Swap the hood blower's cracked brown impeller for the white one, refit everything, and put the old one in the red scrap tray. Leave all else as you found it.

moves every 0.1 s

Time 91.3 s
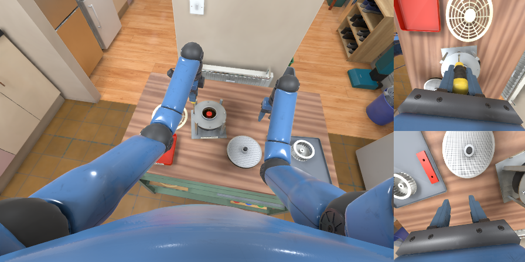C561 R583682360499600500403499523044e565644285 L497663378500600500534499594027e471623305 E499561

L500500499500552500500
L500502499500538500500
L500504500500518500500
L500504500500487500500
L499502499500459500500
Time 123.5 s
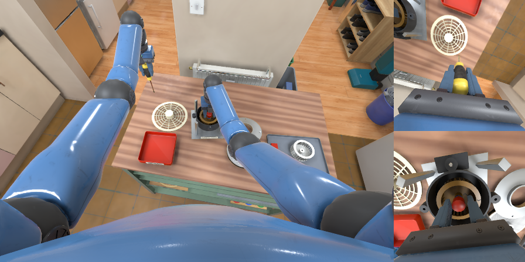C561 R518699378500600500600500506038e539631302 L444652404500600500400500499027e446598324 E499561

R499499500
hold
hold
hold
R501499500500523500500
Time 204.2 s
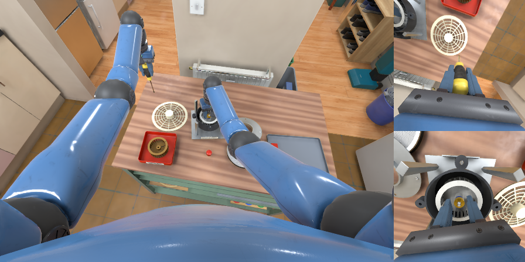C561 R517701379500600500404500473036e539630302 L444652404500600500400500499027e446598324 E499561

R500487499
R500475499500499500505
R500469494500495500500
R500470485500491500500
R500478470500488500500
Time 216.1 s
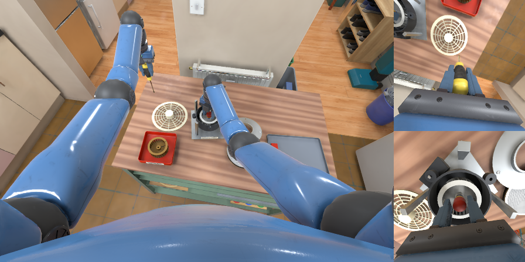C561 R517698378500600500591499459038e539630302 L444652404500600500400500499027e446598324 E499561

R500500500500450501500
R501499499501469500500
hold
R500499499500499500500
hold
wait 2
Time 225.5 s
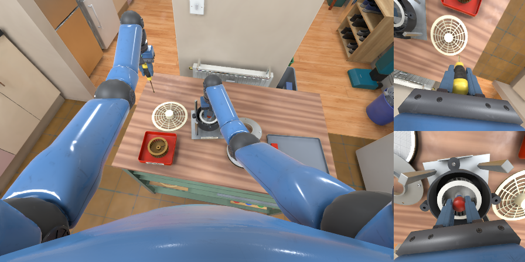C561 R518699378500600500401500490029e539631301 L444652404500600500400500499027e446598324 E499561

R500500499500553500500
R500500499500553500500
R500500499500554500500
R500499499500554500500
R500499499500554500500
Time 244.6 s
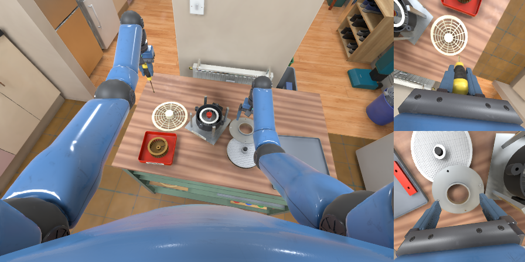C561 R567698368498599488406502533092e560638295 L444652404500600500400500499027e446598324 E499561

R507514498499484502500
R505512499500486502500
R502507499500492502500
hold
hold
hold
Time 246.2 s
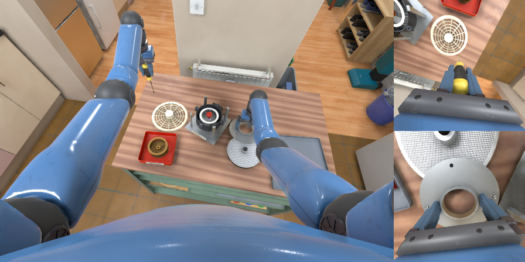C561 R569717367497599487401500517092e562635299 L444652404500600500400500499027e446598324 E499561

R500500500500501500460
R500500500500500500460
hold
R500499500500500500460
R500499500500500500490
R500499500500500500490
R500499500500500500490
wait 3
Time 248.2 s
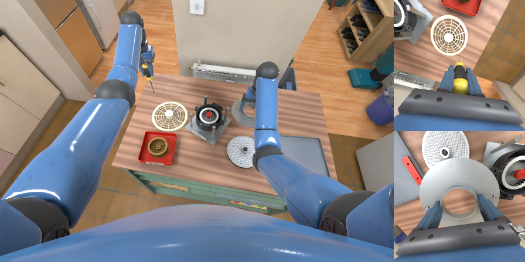C561 R565676369500600497404501529083e559639293 L444652404500600500400500499027e446598324 E499561

R488457506517504499500
R483455507518504500500
R478454508517505501500
R471456509515505503500
R464461510512504504500
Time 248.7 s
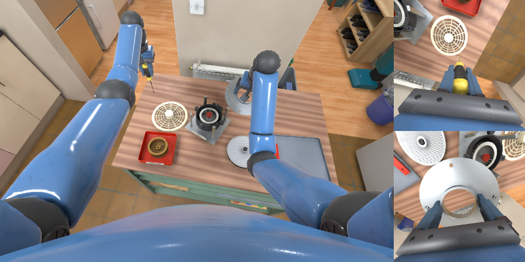C561 R552650374500595531408488537083e555641290 L444652404500600500400500499027e446598324 E499561

R456475511506504505500
R451491510500504505500
R453511507492504504500
R459526504486504502500
R469533502483504500500
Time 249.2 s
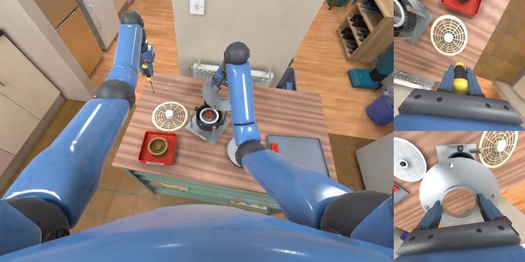C561 R528653378496598520412488546083e545636297 L444652404500600500400500499027e446598324 E499561

R478535500483504498500
R483537499485504498500
R486538499489504498500
R487541500495504499500
R488541501500504500500
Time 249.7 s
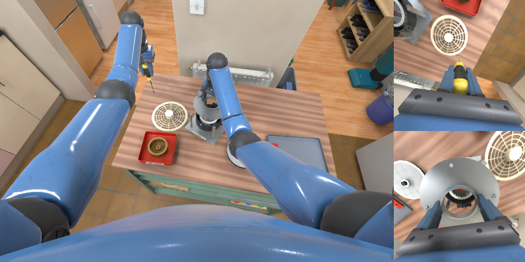C561 R519676378500600499416501554083e539630302 L444652404500600500400500499027e446598324 E499561

R493532500501503500500
R496518500501502500500
R499507500
hold
hold
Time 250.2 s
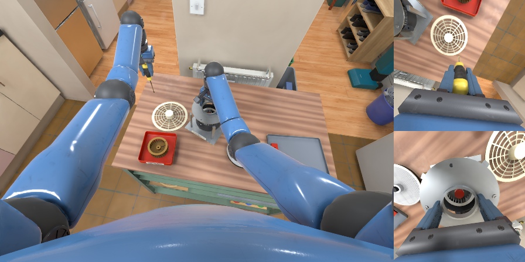C561 R518683378500600500417500556083e539631301 L444652404500600500400500499027e446598324 E499561

hold
R499507499500499500500
R499515499500497500500
R500516499
R500514499
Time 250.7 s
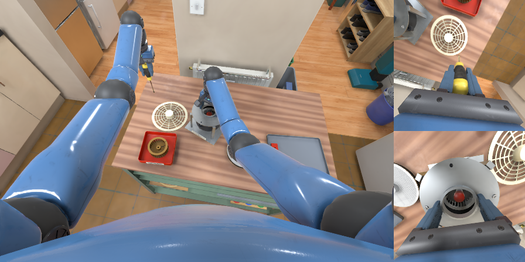C561 R517689378500600500416500554083e539631301 L444652404500600500400500499027e446598324 E499561

R500513499
R500512499
R500506500500502500500
R500501500500505500500
R500499500501505500500
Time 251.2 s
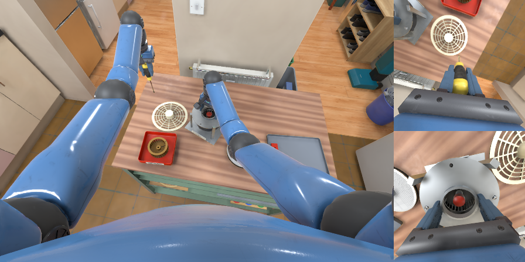C561 R517694378500600500419500558083e539631301 L444652404500600500400500499027e446598324 E499561

R500499499501504500500
R500500499500498500500
R500501500500493500500
R500501500500496500500
R500500500500501500500
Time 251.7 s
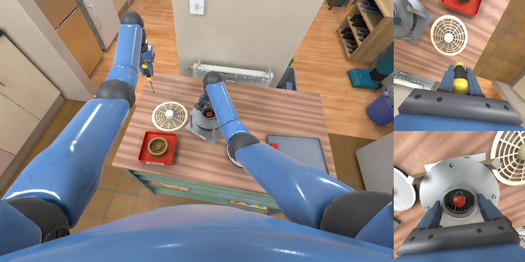C561 R517694378500600500417500556083e539631301 L444652404500600500400500499027e446598324 E499561

hold
hold
hold
R500502499
R500505499
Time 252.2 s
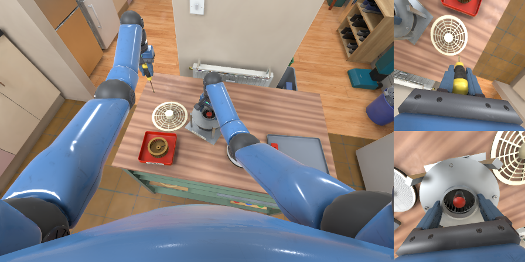C561 R518695378500600500417500556083e539631301 L444652404500600500400500499027e446598324 E499561

hold
hold
hold
R500501500500501500510
R500500500500500500509
hold
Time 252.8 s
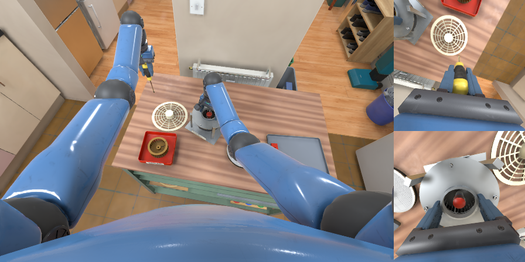C561 R517696378500600500417500556087e539631302 L444652404500600500400500499027e446598324 E499561

hold
hold
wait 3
R500487499501500500500 L516501496500502500500
R500475498502498500460 L533503492500505500500
R502471490506493500460 L545505489500508500500
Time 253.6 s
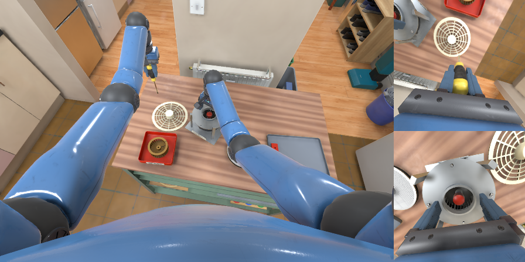C561 R518690378500600502417499555092e540632300 L452653402500600500400500503027e450601322 E499561

R505473480509489501460 L551505487500509500500
R507478472511487500462 L553505486500509500500
R507483468511487499500 L553505486500509500500
R506488466511487499500 L552505487500509500500
R506492466511487499500 L551506487500509500500
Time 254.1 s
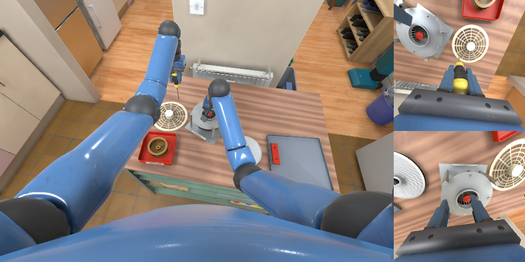C561 R520679364497598521406490533052e544647278 L480656396500600500402500520027e464607318 E499561

R506497466511487498500 L551506487500508500500
R507502466511487498500 L549506488501508500500
R507510468511487497500 L541504490501507500500
R505517472512487497500 L530503492500505500500
R503525481512488497500 L516501496500503500500
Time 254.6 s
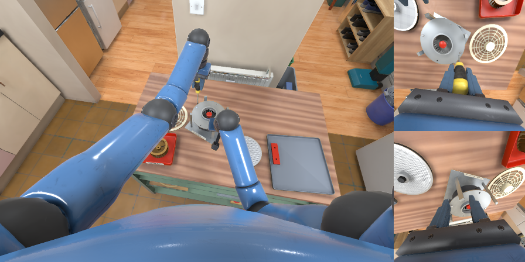C561 R523681347494592539401490509045e552655250 L502659390499600501405499532027e476606315 E499561

R501531491511488496500
R499534501511488496500
R497533509511489496500
R498526511509491496500
R499518509507494498500
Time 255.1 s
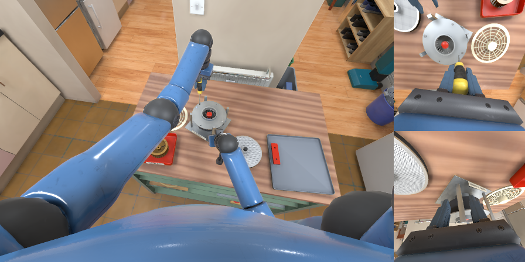C561 R523699347490582557401499484045e557655238 L505659390499600501406499534027e477606315 E499561

R500508505504497499500
R500502501
hold
hold
R499506505
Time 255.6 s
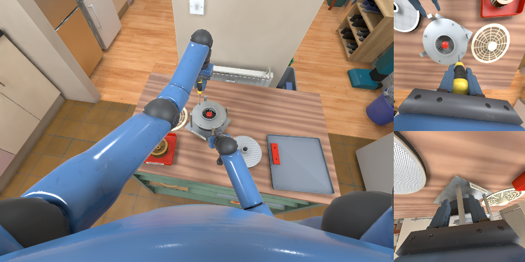C561 R523702348489580559402500481045e557655238 L505659390499600501406499534027e477606315 E499561

R498513509
R498514511
R498514510
R498512509
R499509507
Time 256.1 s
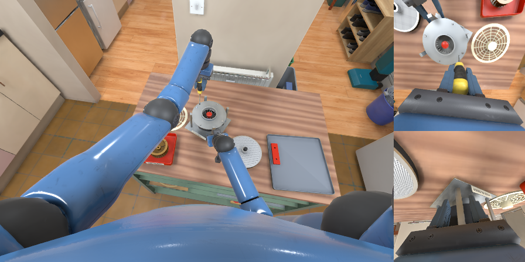C561 R522709353489580559402500482045e555655243 L505659390499600501406499534027e477606315 E499561

R499505503
R499501501
hold
R500500500500500500460
R500500500500500500460
R500499500500500500460
hold
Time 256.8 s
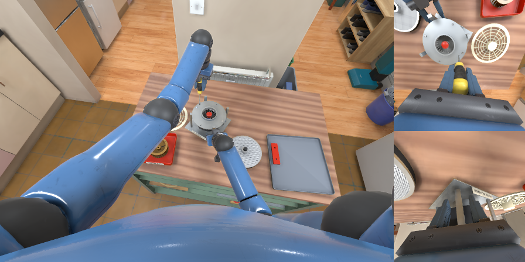C561 R522711355489580559402500482045e554655244 L505659390499600501406499534027e477606315 E499561

R500500499
R500500499500500500469
hold
hold
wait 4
L495503499
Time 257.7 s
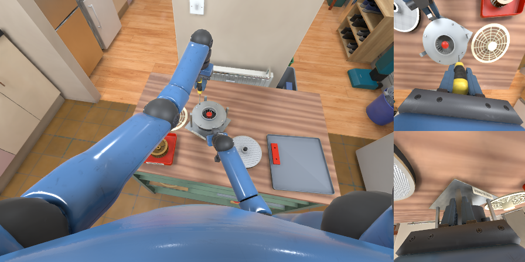C561 R522711354489580559402500482015e554655244 L505659390499600501406499534027e477606315 E499561

L491507499
L490508499
L491506499501500499500
L495506499
L499506499
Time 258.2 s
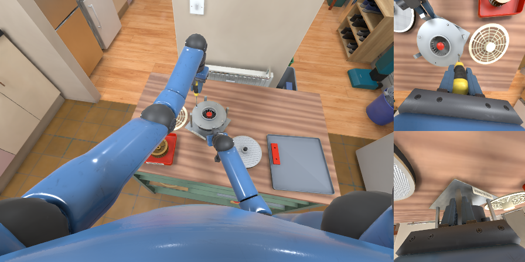C561 R522711354489580559402500481015e555655244 L501663389500600502406500534027e474611313 E499561

L500503500
L500503500
hold
hold
L500503500500523500500
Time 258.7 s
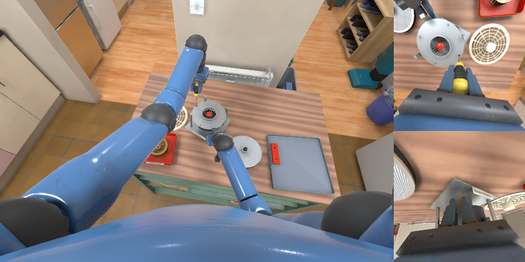C561 R522711355489580559402500482015e554655245 L501663390500600501408500538027e474610314 E499561

L500503500500546500500
L500503500501554500500
L500503500501555500500
L500502500500555500500
L500502500500555500500
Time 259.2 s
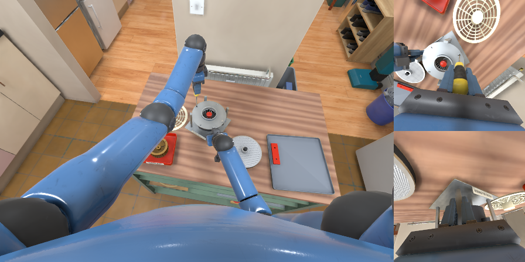C561 R522711355489580559402500482015e554655245 L501663390501600501485500599027e474610314 E499561

L500502499501555500500
L500503499501555500500
L500503499500556500500
L500503499500556500500
L500503499500555500500
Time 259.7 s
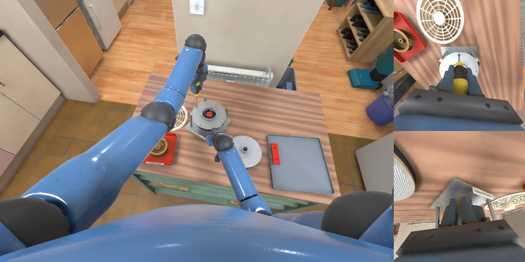C561 R522711355489580559402500482015e554655245 L501663389502600500578499562027e474609314 E499561

L499503499500555500500
L499503499500555500500
L499503500500551500500
L499503500500532500500
L500503499500512500500
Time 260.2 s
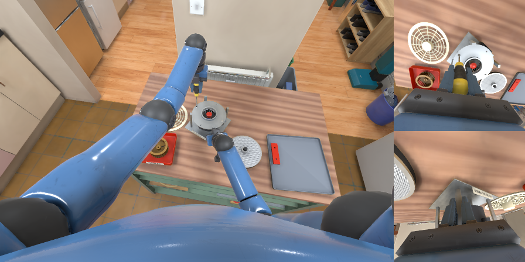C561 R522711355489580559402500482015e554655245 L501663389501600498599499489027e474608315 E499561

hold
hold
L499500500500497500500
L499498500500491500500
L500497500500473500500
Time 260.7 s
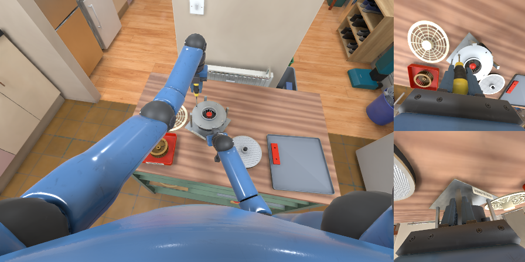C561 R522711354489580559402500482015e554655244 L501663389501600499600499493027e474608314 E499561

L500497500500455501500
L500499499500447501500
L500499500500446500500
L500499500500445500500
L500500500500445500500
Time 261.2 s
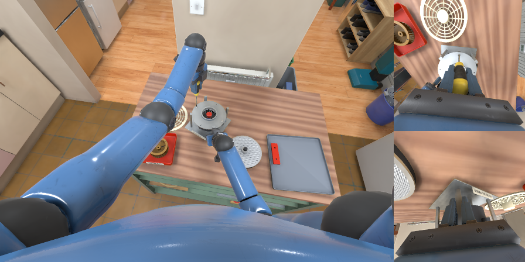C561 R522711354489580559402500482015e554655244 L501663389501600500554499584027e474609314 E499561

L500500499500445500500
L500500499500445500500
L500499500500446500500
L500499500500446500500
L500499500500445500500
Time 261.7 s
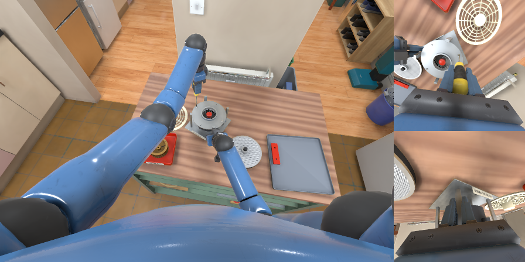C561 R522711354489580559402500482015e554655244 L501663389501600501455499589027e474610313 E499561

L500500500500445500500
L500499500500445500500
L500499499500446500500
L500500499500445500500
L500500500500445500500
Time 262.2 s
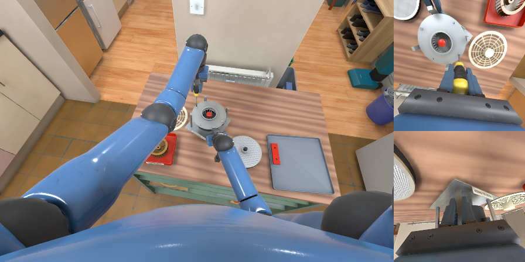C561 R522711354489580559402500482015e554655244 L501663389499600501401499516027e474610314 E499561

L499499500500445500500
L499499499500445500500
L500500499500446500500
L500500499500446500500
L500499500500445500500
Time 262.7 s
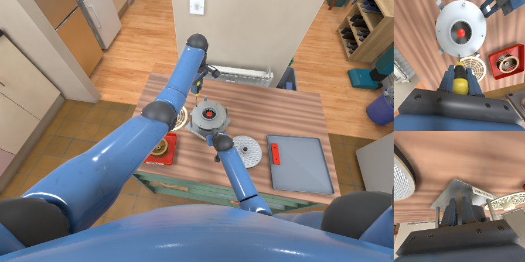C561 R522711354489580559402500482015e554655244 L501663389498600500437499423027e474608314 E499561

L500499500500448500500
L500502499500462500500
L500504499500481500500
L499503500500513500500
L499502500501541500500
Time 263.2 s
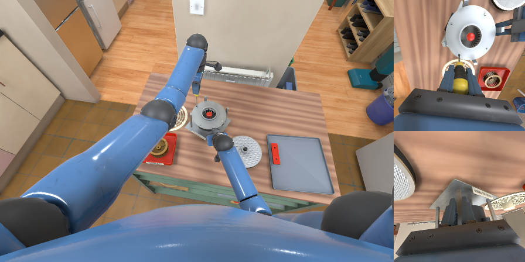C561 R522711355489580559402500482015e554655245 L501663389499600499469499405027e474608315 E499561

L500502500501553500500
L500502500500556501500
L500502500500556501500
L499502500500556500500
L499502500500556500500
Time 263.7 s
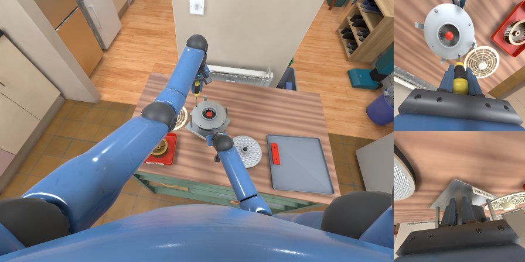C561 R522711355489580559402500482015e554655245 L501663389499600501402499478027e474609314 E499561

L499502500501556500500
L500502500501556500500
L500502500500556500500
L500502500500556500500
L500502500501556500500
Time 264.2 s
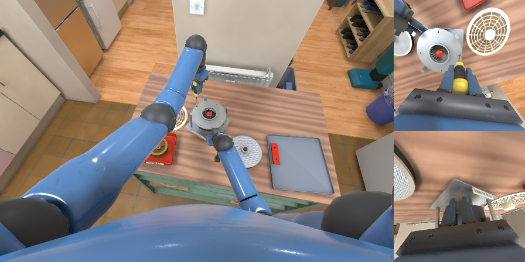C561 R522711355489580559402500482015e554655245 L501663389501600501432500574027e474610314 E499561

L500502500501556500500
L500502500501556500500
L500502500500556500500
L500502500500556500500
L500502500501556500500
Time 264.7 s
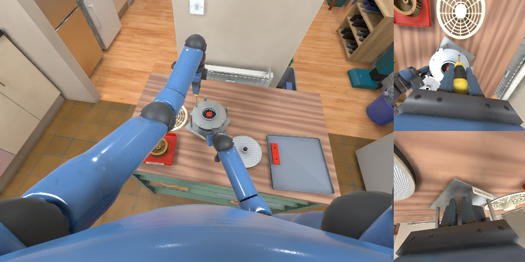C561 R522711355489580559402500482015e554655245 L501664389501600500530500595027e474609314 E499561

L500502499501556500500
L499502499500556500500
L499502500500556500500
L499502500500556500500
L499501499500552500500
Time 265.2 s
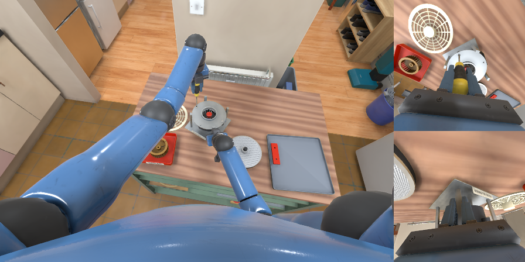C561 R522711355489580559402500482015e554655245 L501664389501600499597499522027e474608315 E499561

L499501499500532500500
L500501500500512500500
hold
hold
L499499499500497500500
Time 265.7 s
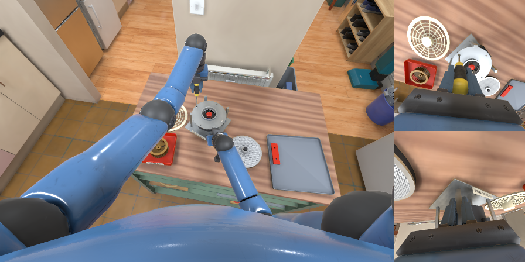C561 R522711354489580559402500482015e554655245 L501664389501600499600499504027e474608315 E499561

L499498500500491500500
L500497500500473500500
L500498500500455500500
L500499499500448500500
L500499500500446500500
